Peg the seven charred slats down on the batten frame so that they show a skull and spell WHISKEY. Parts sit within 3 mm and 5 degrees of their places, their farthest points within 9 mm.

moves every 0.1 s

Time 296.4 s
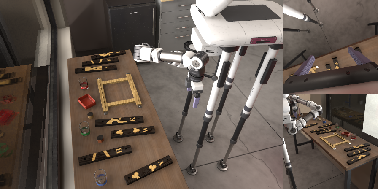C543 R563703463499600500510500401110e500674521

hold
B505501500
B518502500
B535503500
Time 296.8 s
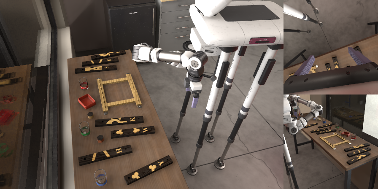C543 R560703462499600499510500401110e497674520

B548505501
B551505501
B545505501
B531503500
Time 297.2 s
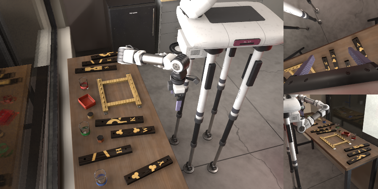C543 R542703458499600500510500401110e479674516

B514501500
hold
hold
hold
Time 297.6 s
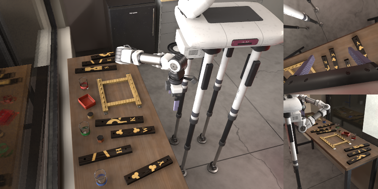C543 R539703458499600499510500401110e475674516

hold
hold
hold
R496503500500500500460
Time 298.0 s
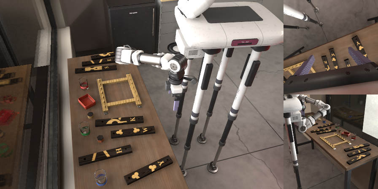C543 R539703458499600500510500401110e475674516

R490508500500500500460
R480515499500500500460e491509514
R471520499500499500500e490504525
R463526499500499500460e488509529
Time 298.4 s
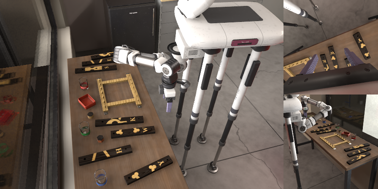C543 R532709457499600500511500401086e472676521

R458530499500499500472e487516528
R455533498500499499500e489513530
R454533498e492509529
R455532498500499500500
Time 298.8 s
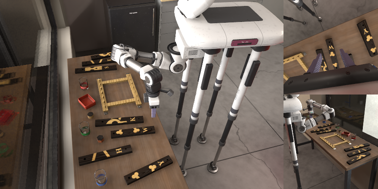C543 R511723456500600500512500401058e468681533

R456532498
R456534498500499500500
R457534498499499500500
R463535499
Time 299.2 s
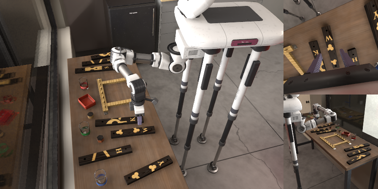C543 R496735455501600500514500401058e465691540

R470534499500499501500
R481530499
R490522499
R496514500
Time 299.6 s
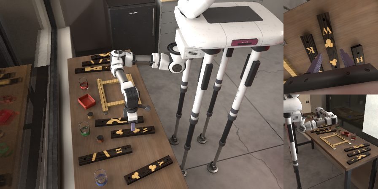C543 R487748455500600500515500401058e463697542

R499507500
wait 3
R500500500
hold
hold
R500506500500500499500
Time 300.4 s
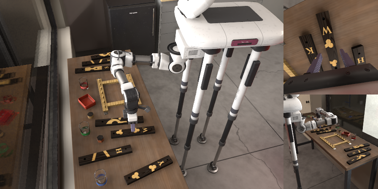C543 R487749455500600500515500401058e463698542

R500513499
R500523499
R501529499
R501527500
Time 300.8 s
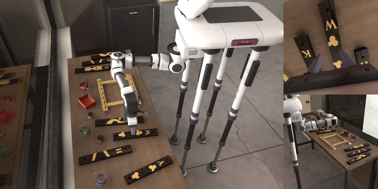C543 R487757455500600500515500401058e463702542

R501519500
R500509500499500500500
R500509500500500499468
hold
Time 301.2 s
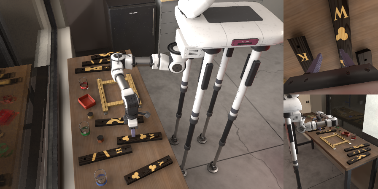C543 R487760455500600498515498401057e463704544

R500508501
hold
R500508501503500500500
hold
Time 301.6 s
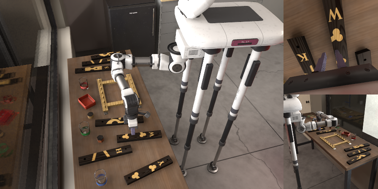C543 R487760454500600497515497401026e463704543

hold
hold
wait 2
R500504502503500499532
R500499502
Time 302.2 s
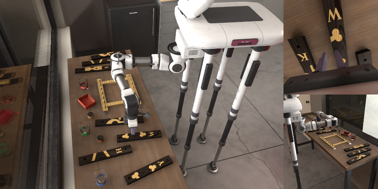C543 R487760454500600498515498401026e463704543

R500490502
R500480502502499500500
R500478501
R500484501502500500500
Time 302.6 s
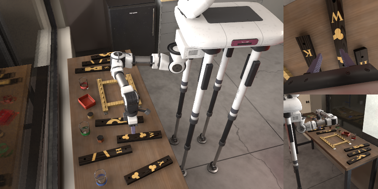C543 R487753455501600501516501401058e463700542

R499491501
R499495501
hold
hold
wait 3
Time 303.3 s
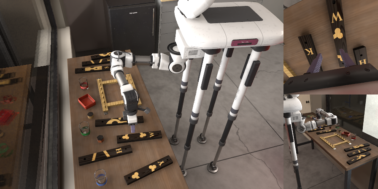C543 R487751455501600502515502401058e463699542

R503501497
R508503493
R515507486499500500500
R520511481
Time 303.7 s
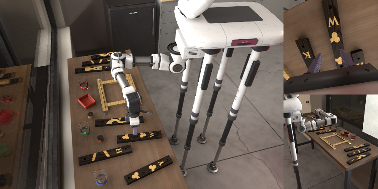C543 R491753451501600501515501401058e463699539

R519517481499500500500
R515521485
R508520492499500501500
R503515497
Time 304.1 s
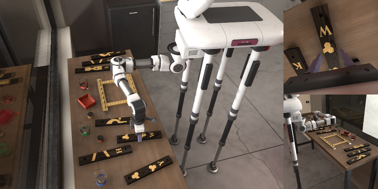C543 R496761446500600500515500401058e464703532

R501508499499500500500e500508499
hold
hold
R500500501500500500468
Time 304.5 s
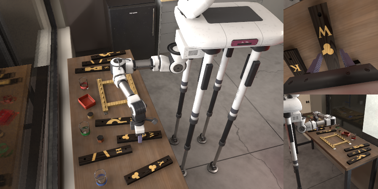C543 R496762446500600500515500401058e464705532

R500500501
hold
hold
hold
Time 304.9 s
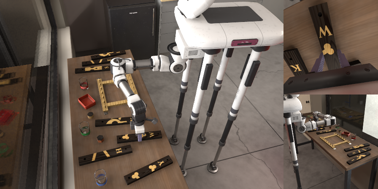C543 R496762446500600500515500401041e464705532

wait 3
R500494500
R500486500
R499472500
R498460502
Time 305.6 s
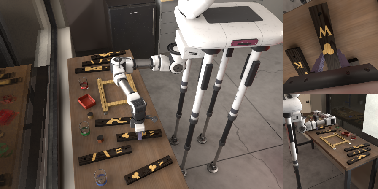C543 R496757446500600500515500401041e464702532

R494454512
R490456524500499500500
R483468538500498500500
R479482548500497500500
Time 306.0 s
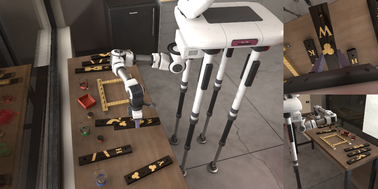C543 R493741453500600499516499401041e464694541

R476493553500497500500
R476498554501497500500e506498559
R476499554501497500500e512491560
R477500554501497500500e515495559
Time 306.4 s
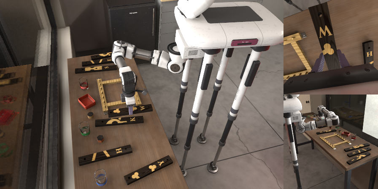C543 R482738477500600500521500402041e466693565

R477500554
R476501553500498499500
R477502550500497500500
R480504545500497500500e525494544
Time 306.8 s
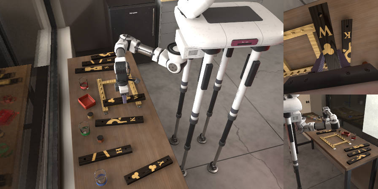C543 R473738496501600500524499403041e474696588

R485506534e522489534
R490507523
R495507511500499500500
R498505504
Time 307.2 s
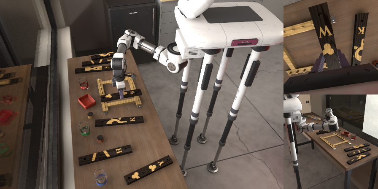C543 R467741509501600500526500403041e480694598

R500503501
hold
hold
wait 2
R500504500
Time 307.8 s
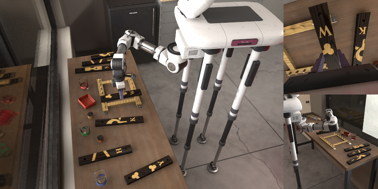C543 R467742509501600500526500404041e480695598

R500509500
R500518500501500500500
R500524500
R500524500
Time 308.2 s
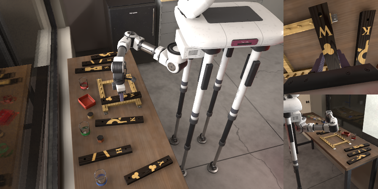C543 R467749509501600501526501404041e480698598

R500520500
R500516500
R500514500
R500514500
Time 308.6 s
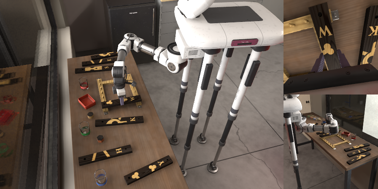C543 R467755509500600501526501404041e479701599

R500515500
R500515499
R500513499
hold
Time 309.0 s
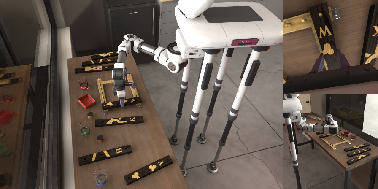C543 R467759509500600501527501404041e479703598

R501513500
hold
hold
R501506500
R500501500500500500510
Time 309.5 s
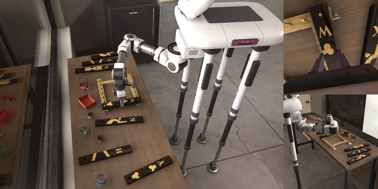C543 R467759509500600501526501404041e479703599

R501500500500500500509
hold
R500499500
hold
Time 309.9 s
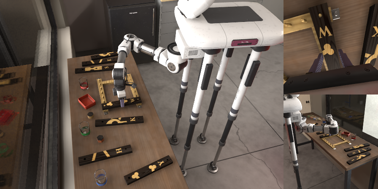C543 R467759509500600501526500404050e479702599

hold
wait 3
R500495500
R500487499
R500474497500501500500
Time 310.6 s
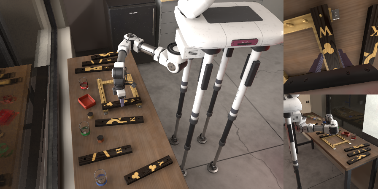C543 R467756509500600501526500404050e480701599

R500465492500502500507
R500464477500503500500
R501470462500505500500
R501482449500506500500
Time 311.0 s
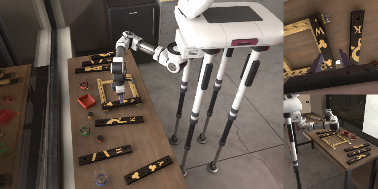C543 R468743500500600500522500403057e475693590

R501494445500507500500
R502506447500507500500
R501514454500506500500
R501518469500504500500
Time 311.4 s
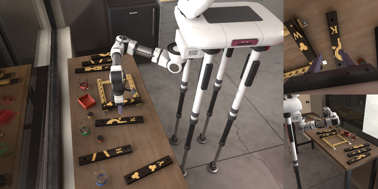C543 R468743479500600501513501401057e467691570

R500518483499503501500
R500514494
R500508498
R500504500
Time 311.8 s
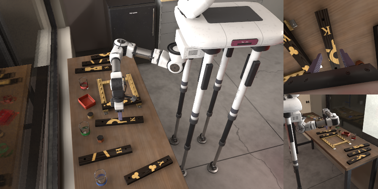C543 R468749475500600500510500401057e466693566

hold
hold
hold
hold
R500505500
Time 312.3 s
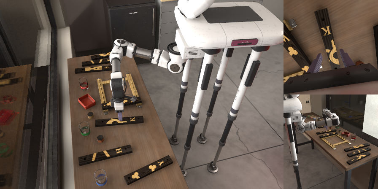C543 R468749475500600500510500401057e466693566

R500512500500499499500
R499522500
R499528500
R500526500
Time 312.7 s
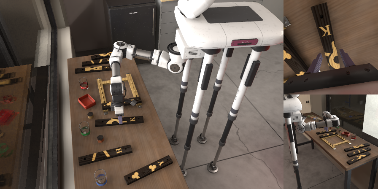C543 R468759475501600500511500401057e465697566

R500518500
R500509500
hold
hold
R500499500500500500469
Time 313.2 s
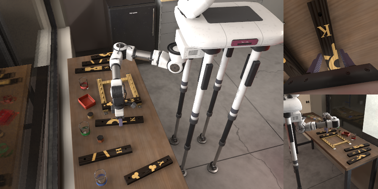C543 R468762475500600500511500401057e465700566

hold
hold
hold
hold
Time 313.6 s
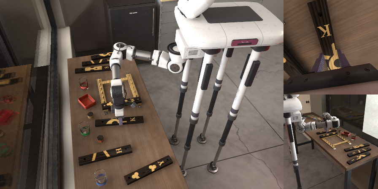C543 R468762475500600500511500401042e465699566

hold
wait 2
R500494500
R500486500
R500472500
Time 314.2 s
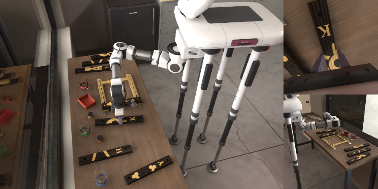C543 R468760475501600500511500401041e465698566

R499460502
R498453511
R496455522500499500500
R494468538500498500500
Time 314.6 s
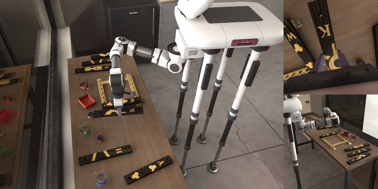C543 R467742479500600500512500401041e468690570

R492483551500497500500
R492494558500496499500
R491498559500496499500
R491500558501497500500
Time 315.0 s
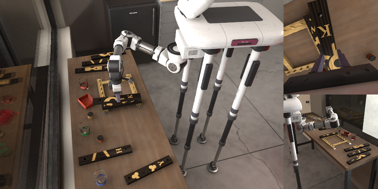C543 R464738501501600499517499401041e476691591

R491500558501497500500
R491500558500497500500
R491500559500497500500e540497543
R491501559501497500500e542495540
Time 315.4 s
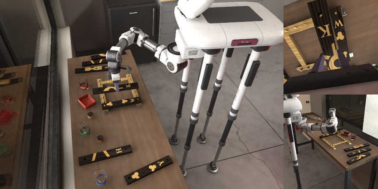C543 R460738525501600499521499402041e490694610

R491502558501496500500e540500534
R492508553
R493514547500498500500
R495519532500498500500
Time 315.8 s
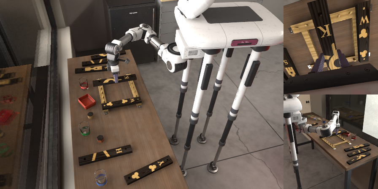C543 R456741547501600500525500403041e505696622

R497520518
R499515506
R499509502
R500503500
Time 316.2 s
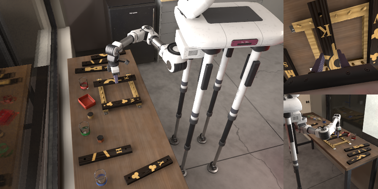C543 R455747551501600500527500404041e508700624

R500501500
hold
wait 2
R500504500
R500509500
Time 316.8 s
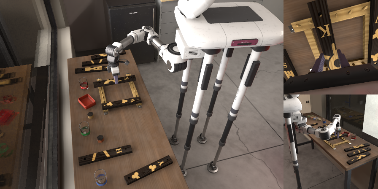C543 R455749551501600500526500404041e508701624

R500514500
R500515500501500501500
R500515500
R500514500
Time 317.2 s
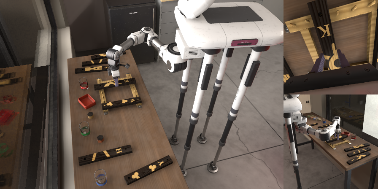C543 R455755552501600501526501404041e508703625

R500514500
R500515500
R500515500
R500513500
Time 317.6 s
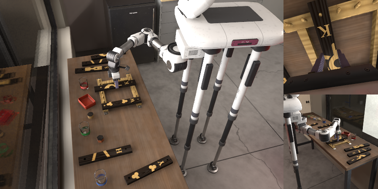C543 R455758552501600501527501404041e508705625

R500513500
hold
hold
R500506500
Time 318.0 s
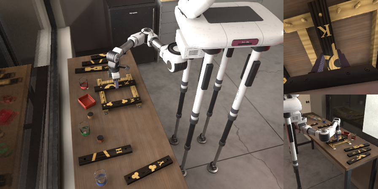C543 R455758552501600501527501404041e508705625

R500501500500500500510
R500500500500500500509
hold
hold
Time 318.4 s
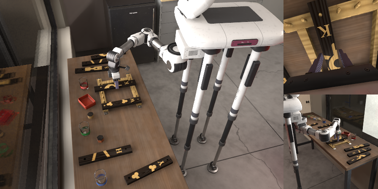C543 R455758552501600501527501404051e508705625

hold
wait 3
R500494500
R500487500
R499475503500503500500
